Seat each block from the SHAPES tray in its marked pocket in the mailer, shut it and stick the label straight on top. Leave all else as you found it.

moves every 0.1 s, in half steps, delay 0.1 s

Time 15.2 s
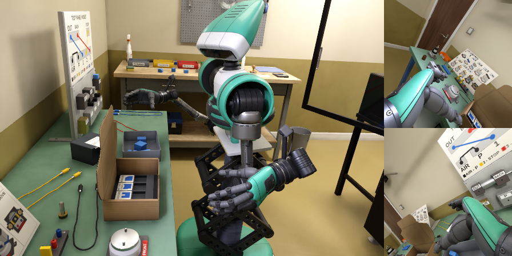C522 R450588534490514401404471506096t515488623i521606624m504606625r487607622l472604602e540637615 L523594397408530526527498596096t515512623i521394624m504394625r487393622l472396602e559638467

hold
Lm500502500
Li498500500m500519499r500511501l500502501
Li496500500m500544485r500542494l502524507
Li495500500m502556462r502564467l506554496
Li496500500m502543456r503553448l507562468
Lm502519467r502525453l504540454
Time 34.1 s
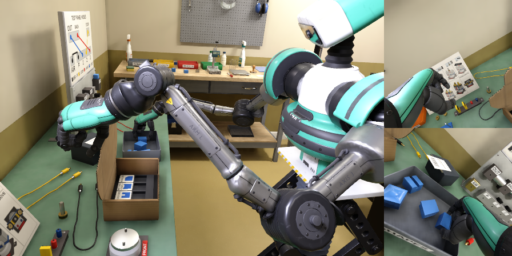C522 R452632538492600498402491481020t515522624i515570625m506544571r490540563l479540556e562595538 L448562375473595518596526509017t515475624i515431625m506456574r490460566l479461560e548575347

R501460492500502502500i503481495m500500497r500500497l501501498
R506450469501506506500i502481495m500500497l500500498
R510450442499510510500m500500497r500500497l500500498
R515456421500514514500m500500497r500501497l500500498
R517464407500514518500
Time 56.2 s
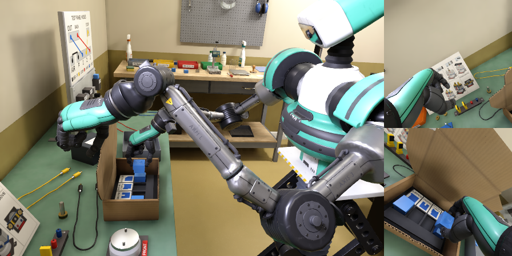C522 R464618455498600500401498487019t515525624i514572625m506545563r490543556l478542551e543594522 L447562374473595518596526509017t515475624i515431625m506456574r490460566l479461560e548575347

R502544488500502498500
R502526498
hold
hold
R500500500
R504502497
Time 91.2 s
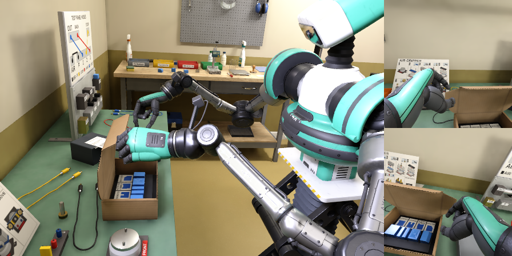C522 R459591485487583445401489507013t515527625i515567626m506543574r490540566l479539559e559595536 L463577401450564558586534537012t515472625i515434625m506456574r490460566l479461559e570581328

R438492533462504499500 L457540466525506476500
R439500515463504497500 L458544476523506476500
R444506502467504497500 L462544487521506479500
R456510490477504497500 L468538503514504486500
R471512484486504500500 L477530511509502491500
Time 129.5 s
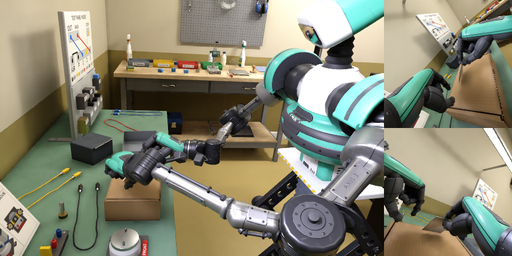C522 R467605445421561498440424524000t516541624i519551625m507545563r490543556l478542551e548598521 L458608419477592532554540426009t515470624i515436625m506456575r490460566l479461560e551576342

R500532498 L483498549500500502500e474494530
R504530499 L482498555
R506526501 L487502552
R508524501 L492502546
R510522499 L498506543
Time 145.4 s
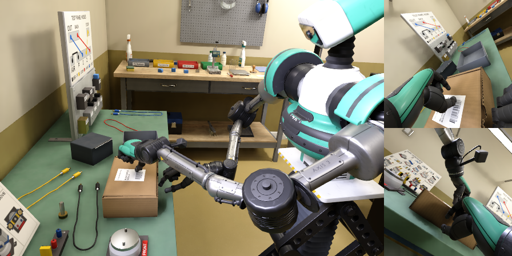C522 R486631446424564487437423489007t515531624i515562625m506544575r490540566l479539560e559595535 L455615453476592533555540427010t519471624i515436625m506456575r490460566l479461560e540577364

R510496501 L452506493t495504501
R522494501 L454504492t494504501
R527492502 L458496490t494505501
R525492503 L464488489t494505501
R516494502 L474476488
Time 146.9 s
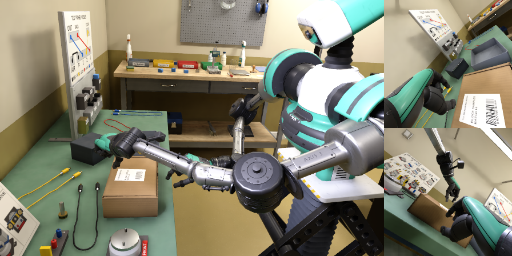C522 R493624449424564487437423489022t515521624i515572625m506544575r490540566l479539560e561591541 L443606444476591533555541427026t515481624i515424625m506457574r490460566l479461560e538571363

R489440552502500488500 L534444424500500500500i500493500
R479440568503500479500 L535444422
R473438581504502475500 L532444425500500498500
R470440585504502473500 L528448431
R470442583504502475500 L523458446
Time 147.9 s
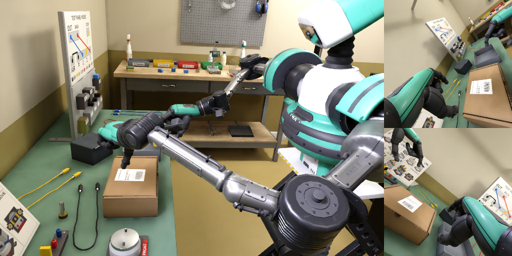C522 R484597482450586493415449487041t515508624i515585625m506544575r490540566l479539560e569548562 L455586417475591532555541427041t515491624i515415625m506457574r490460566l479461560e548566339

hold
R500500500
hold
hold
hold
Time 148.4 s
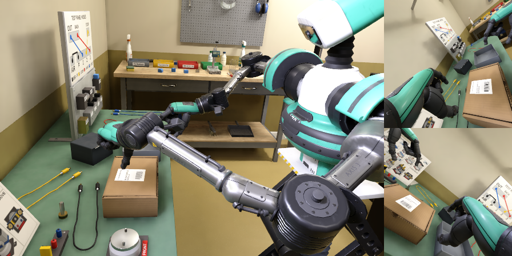C522 R483597484451587492414450487041t515508624i515585625m506544575r490540566l479539560e570546563 L455586417475591532555541427041t515491624i515415625m506457574r490460566l479461560e548566339

hold
hold
hold
hold
hold
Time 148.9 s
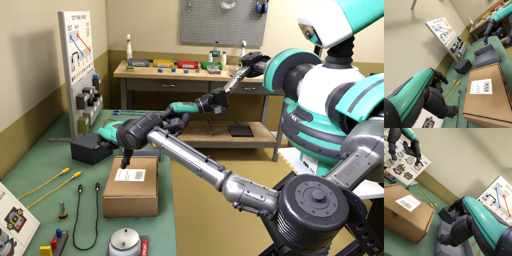C522 R483597484451587492414450487041t515508624i515585625m506544575r490540566l479539560e570547563 L455586417475591532555541427041t515491624i515415625m506457574r490460566l479461560e548566339

done
